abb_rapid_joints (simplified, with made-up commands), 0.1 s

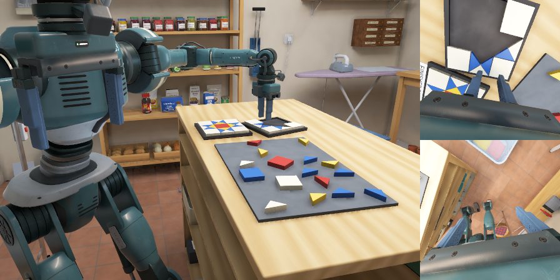R joints 129 55 -101 117 -61 98 -117, 355 -217 253, 0 0 -100, 0 -100 0, 110. L joints 100 107 -100 96 -93 90 49, 272 607 66, 0 0 -100, 86 -51 0, 34. Torso joints 403. Base. Camera 725 -475 376, -51 79 -33, 84 54 -2
T_ROB_R: MoveAbsJ [128.9,54.8,-101.1,117.4,-60.7,98.4,-117.4], v10, fine, tool0;
T_ROB_R: g_MoveTo 110.0;
T_ROB_L: MoveAbsJ [100.3,106.7,-99.6,95.7,-92.9,90.4,48.9], v10, fine, tool0;
T_ROB_L: g_MoveTo 33.7;
Set_torso [402.8];
Set_base [0.0,0.0,0.0];

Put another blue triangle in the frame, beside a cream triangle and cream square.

T_ROB_L: MoveAbsJ [99.4,100.3,-98.8,98.4,-91.6,90.5,58.4], v400, fine, tool0;
Set_base [0.1,-0.1,0.0];
